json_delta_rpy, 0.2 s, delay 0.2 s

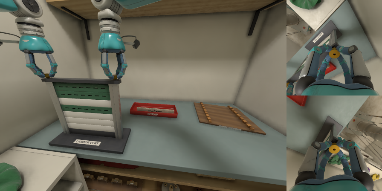R 530 12 308, -1 1 -100, -87 50 2, 21, tips 0 -17 124, 17 0 124, 0 18 124, -17 0 123. L 620 278 307, 0 1 -100, 26 97 1, 22, tips 0 17 123, 17 0 123, 0 -18 124, -18 0 123. Base. Head -12 21. Camera 168 -19 363, 91 -19 -36, -20 -98 0

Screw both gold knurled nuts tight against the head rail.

{"right": {"rotation": {"roll": -0.6, "pitch": 0.7, "yaw": -23.2}, "grip": 0.05}, "left": {"rotation": {"roll": 0.0, "pitch": 0.6, "yaw": -23.3}, "grip": 0.05}}
